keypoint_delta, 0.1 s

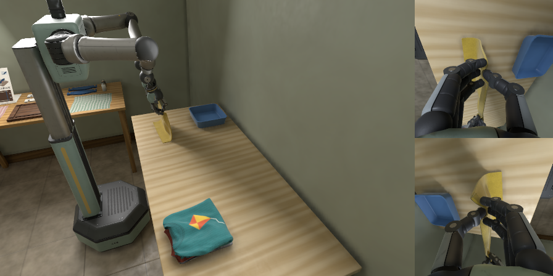R -275 687 1277, 21 97 14, -92 25 -31, 1, tips 0 -5 143, 23 2 144, 0 13 148, -23 3 145. L -347 688 1473, 26 97 2, 90 -25 35, 3, tips 0 7 143, 23 -4 144, 0 -13 148, -23 -4 145. Base. Camera 897, 0 57 82, 100 0 0

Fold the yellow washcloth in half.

R520516507492503499500500502t500509496i500499500m500487495r500498499 L521516508491503498499500501t500492496i500501500m500510496r500503499 B500500500
